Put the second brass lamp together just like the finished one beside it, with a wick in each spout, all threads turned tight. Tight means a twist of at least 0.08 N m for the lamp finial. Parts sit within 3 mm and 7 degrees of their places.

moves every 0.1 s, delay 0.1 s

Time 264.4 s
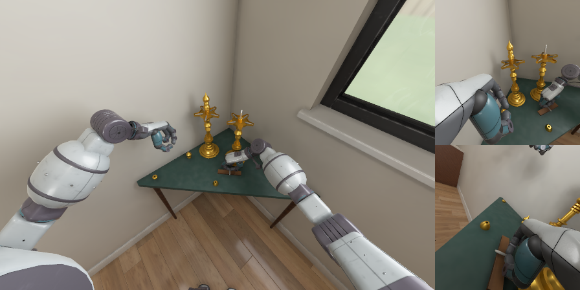C548 R518698378485599499402485516000t524548633i528567635m509554586e595637276 L450626361537593493482500402000t524454633i527429635m509445593e362622254 E506548

R501459493503500499500m500500496
R502452491503501499500
R502448490504501498500m500501497
R502449490504501498500
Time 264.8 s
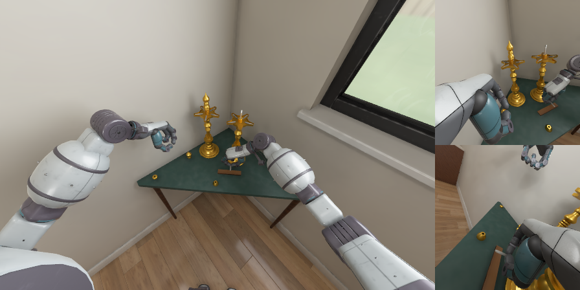C548 R519681376487599504402486516000t524548633i527567636m509554581e603635274 L450626362537593493482500402000t524454633i527429635m509445593e362622254 E506548

R501449491504501498500
R502449492504501498500m500501499
R502449494505501498500
R503449497506501498500
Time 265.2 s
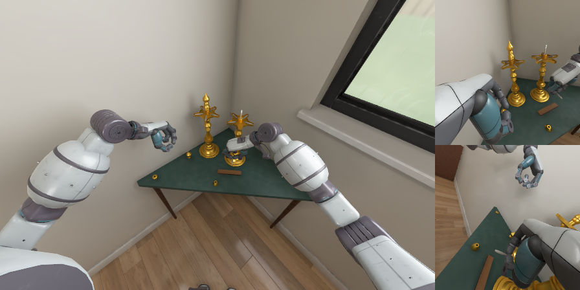C548 R520658372491599512402489517000t524548633i527567636m509555580e610630273 L450626362537593493482500402000t524454633i527429635m509445593e362622254 E506548

R504449500506501498500
R505449504505501497500
R505450511506501497500
R506454518507501497500
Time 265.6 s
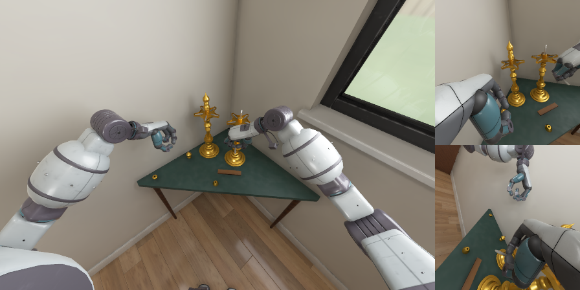C548 R522636372495598521402491518000t524548633i527567636m509556579e615624278 L450626362537593493482500402000t524454633i527429635m509445593e362622254 E506548

R508461527507501497500
R509468535507501497500e494484525
R509481539506501497500e491488522
R509494538506501497500
